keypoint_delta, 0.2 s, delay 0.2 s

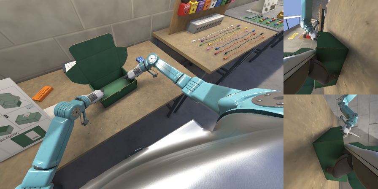R -95 496 477, -48 78 39, -75 -14 -64, 4, tips 13 37 124, 16 55 124, 3 56 125. L -275 496 323, -36 77 53, -75 11 -65, 10, tips 15 -35 123, 21 -59 123, 4 -61 123. Base. Head -28 56. Camera 523, 0 83 56, 100 0 0

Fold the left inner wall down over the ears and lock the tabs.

R500511503497501495504502500t505526489i503485493m501491496 L499505500489500493510497511t500508501i500491503m500492503 B500500500
